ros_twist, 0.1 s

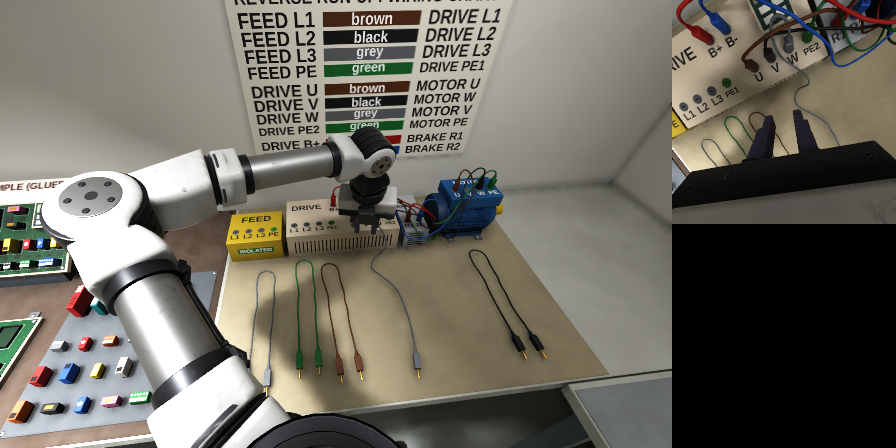R 724 -122 141, 21 -7 -97, -23 -97 2, 26. Base. Head -6 43. Camera 252 -8 608, 72 -7 -69, -10 -100 0

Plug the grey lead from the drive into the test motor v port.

twist: {linear: {x: -0.128, y: -0.048, z: -0.020}, angular: {x: 0.15, y: 0.65, z: 0.03}}
gripper: {position: 0.026}
cmd_vel: {linear: {x: 0.000, y: 0.000}, angular: {z: 0.00}}
head: {pan: 0.00, tilt: 0.00}
